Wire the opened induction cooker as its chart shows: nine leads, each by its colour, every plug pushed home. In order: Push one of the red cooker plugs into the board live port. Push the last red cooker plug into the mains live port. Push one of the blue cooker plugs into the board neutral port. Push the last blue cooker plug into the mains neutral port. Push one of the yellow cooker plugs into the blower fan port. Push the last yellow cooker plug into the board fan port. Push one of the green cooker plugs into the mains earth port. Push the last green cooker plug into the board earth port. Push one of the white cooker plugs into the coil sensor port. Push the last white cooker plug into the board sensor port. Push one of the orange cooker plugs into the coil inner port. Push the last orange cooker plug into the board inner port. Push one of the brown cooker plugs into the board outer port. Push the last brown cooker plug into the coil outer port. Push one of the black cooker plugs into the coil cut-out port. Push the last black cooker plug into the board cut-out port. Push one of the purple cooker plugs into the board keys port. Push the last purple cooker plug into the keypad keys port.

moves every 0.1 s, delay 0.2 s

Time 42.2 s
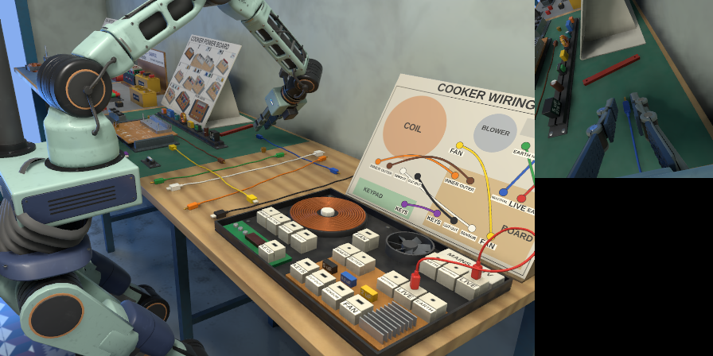C522 R494603608457564563583501555025e469501527

R500507500
hold
R500501500
hold
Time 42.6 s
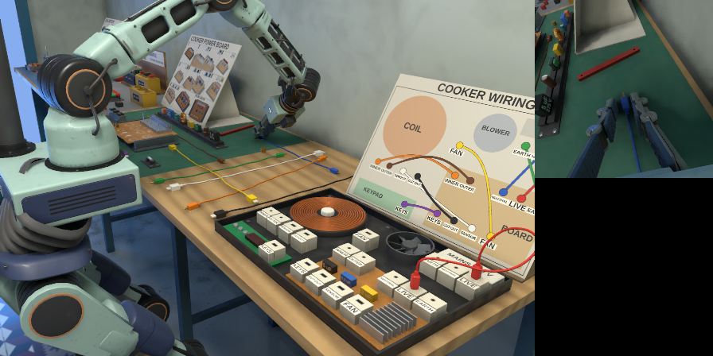C522 R494607609457565563584502555025e469503528

hold
R500500500500500500475
hold
hold
hold
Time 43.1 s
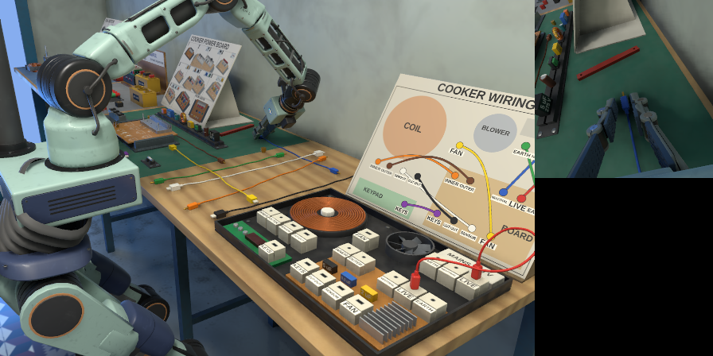C522 R494607608457565563584502555017e469503528

hold
hold
R500498501
R502490502501500499500
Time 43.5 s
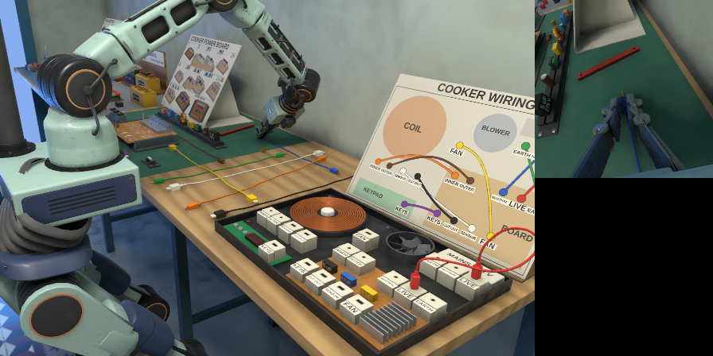C522 R494607608457565563584502555011e469503528

R506481504501500498500
R516473504502501496500
R525470503502502495500
R535468502503502493500
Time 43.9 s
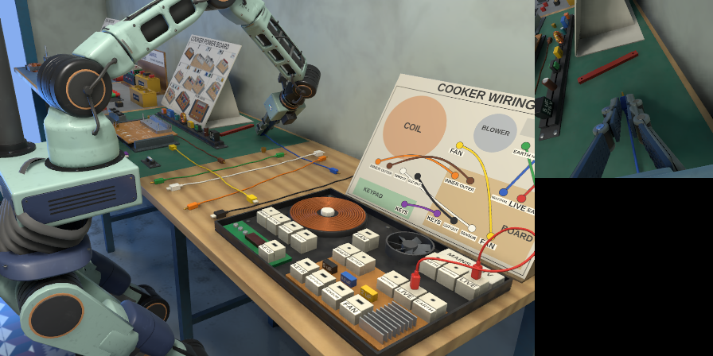C522 R496602610459565564584499554011e468499527

R542467502504502492500
R546468501505503491500
R545469498504503491500
R542466491503500490500
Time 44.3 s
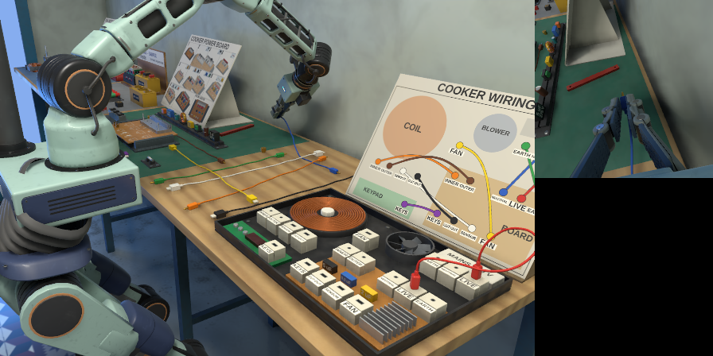C522 R512588611468566568585488552011e470497523

R537464483501497490500
R528463474499494491500
R519463467497491492500e502494490
R511464462495488492500
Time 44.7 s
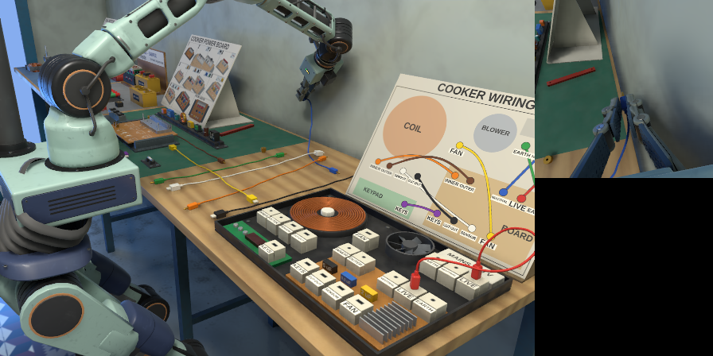C522 R529573606476568570581474553011e472496518

R505466459494486493500
R501468456494486493500
R498469455494485493500
R494469454493484493500
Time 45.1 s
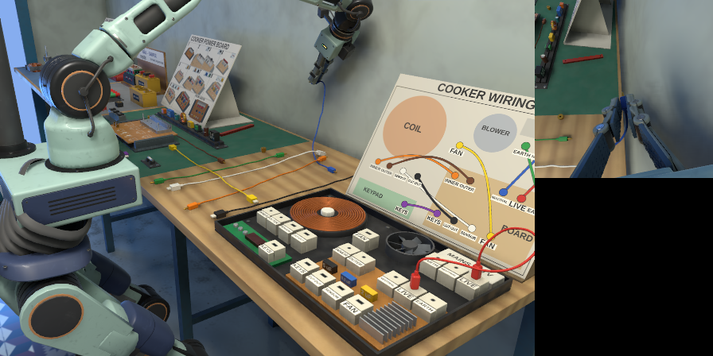C522 R534558589473575560567469568011e472491513

R492472454493484493500
R490473453494484493500
R488473453494484493500
R487474452494484493500
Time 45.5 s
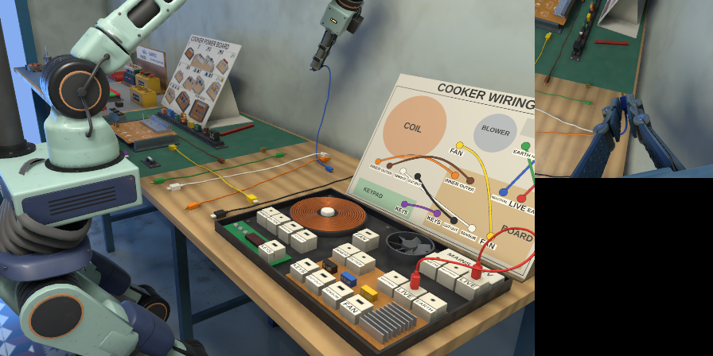C522 R532544569470583547546469583011e468484507

R487476452494484492500
R488478450495483492500
R488480449496484492500
R489483449497484493500
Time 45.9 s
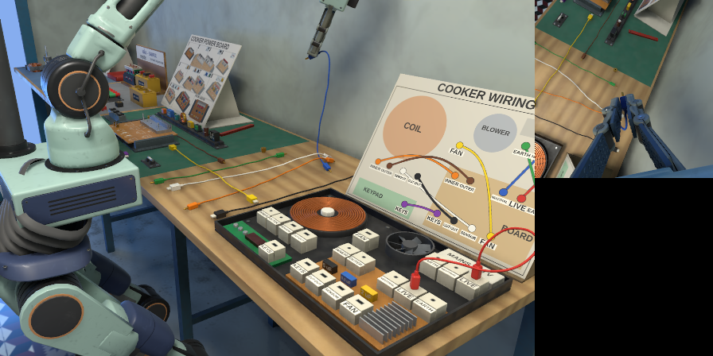C522 R527533548472590534522471593011e461474501

R490485447497484493500
R491488446498485493500
R491490446498486493500
R491493446499486494500
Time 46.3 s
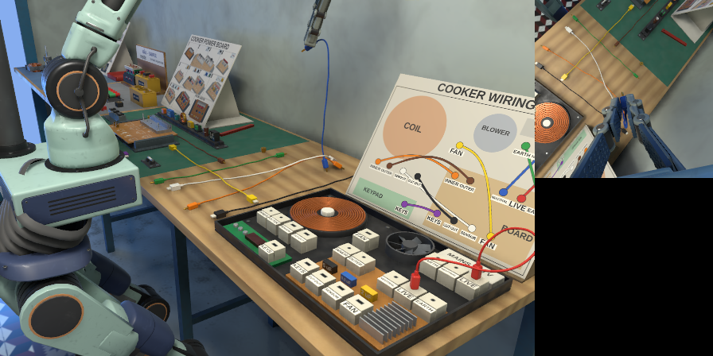C522 R523526526476594525496473596011e452466492

R492497446499487494500
R494500445499487495500
R494502446499488495500
R495506446500489496500
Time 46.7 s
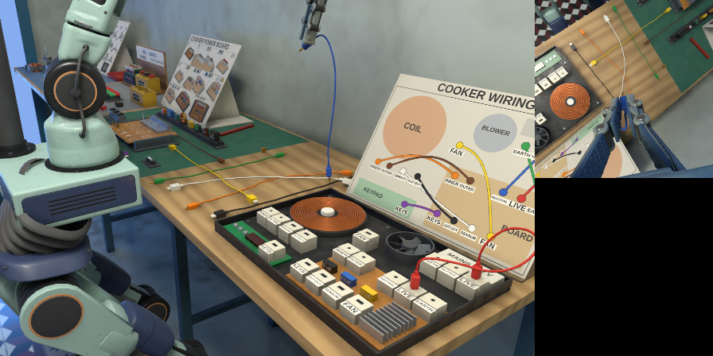C522 R520523502481596520475475593011e445461484

R495508446500490496500
R496511447500491497500
R497513449500491497500
R498516450499492498500
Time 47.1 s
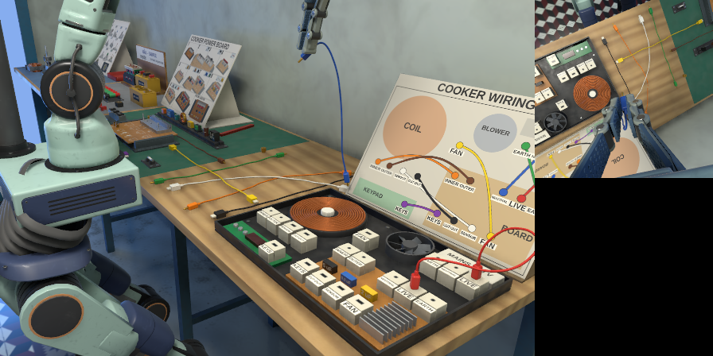C522 R518526478484597518458476588011e442459478

R498517451499493499500
R499518454500494499500
R500518456500494498500e512504493
R500518458499495498500e512505493
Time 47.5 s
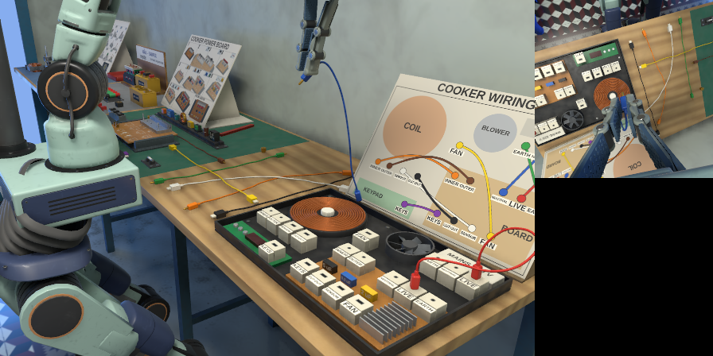C522 R517533457484597517448477582011e445461473

R500518462499496498500
R501518463500496498500
R502517465500496497500
R503517466500497497500
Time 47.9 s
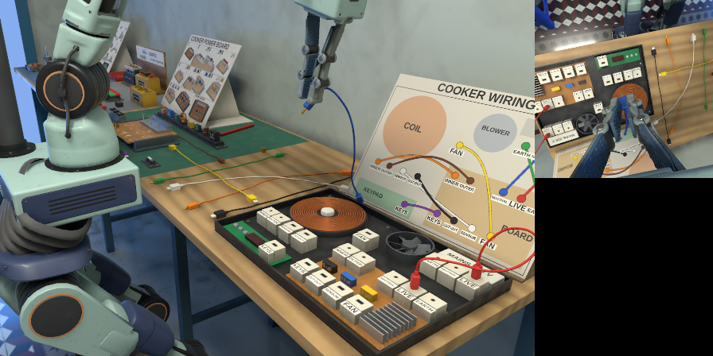C522 R517541439485598516441478578011e451463469

R503516468501497497500
R505518468501497496500
R506519469501498495500
R508520469502499494500
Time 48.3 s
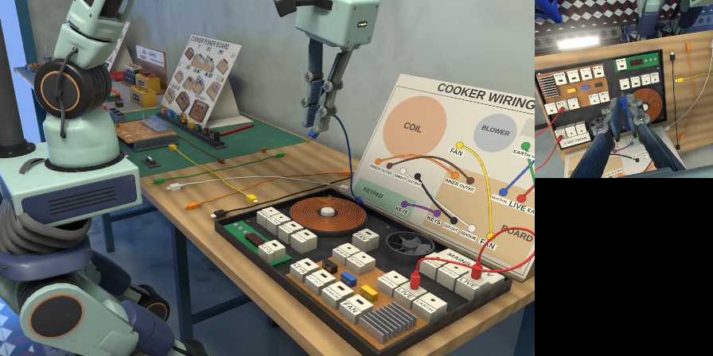C522 R518548424488598518436479574011e456467462

R510521470503500492500
R513524472503501490500
R516525475504502489500
R520524482505503487500
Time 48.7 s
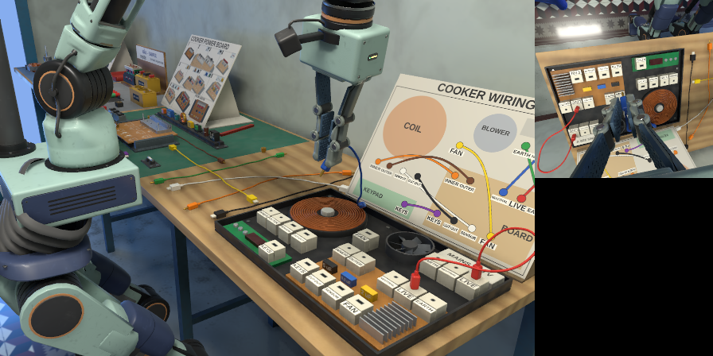C522 R522558411498598522434482573011e461472454

R521523489506504486500
R522521496506506485500
R523520500506506485500
R522522502506506485500
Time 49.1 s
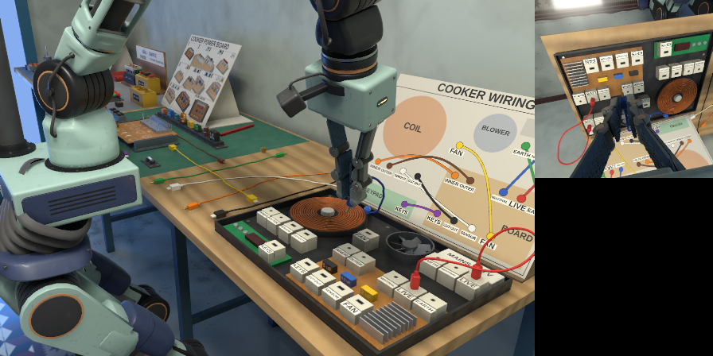C522 R531568404517594530434488575011e462476445

R521524502506506485500
R520527501505506485500
R517530501505506487500
R511529501504505490500
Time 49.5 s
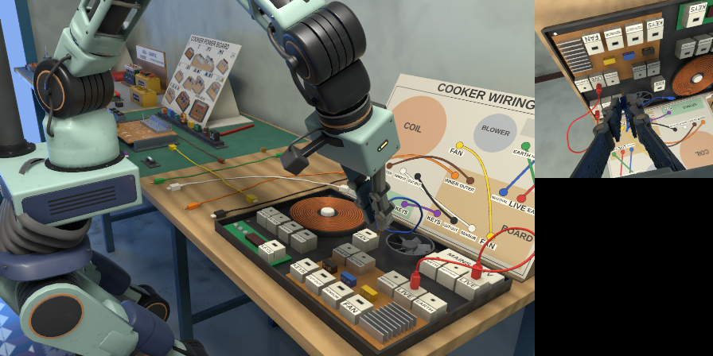C522 R540578405539585536439495579011e462479439

R505526502503504493500
R502519502501503496500e503506495
R500512501500501498500
R499506500
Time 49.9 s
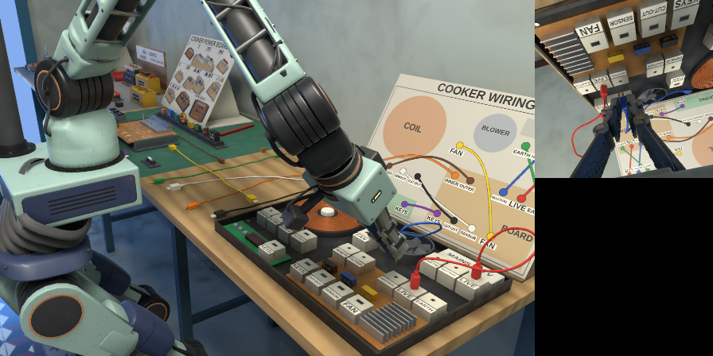C522 R544590405552577537444498583011e463483433

hold
hold
hold
hold
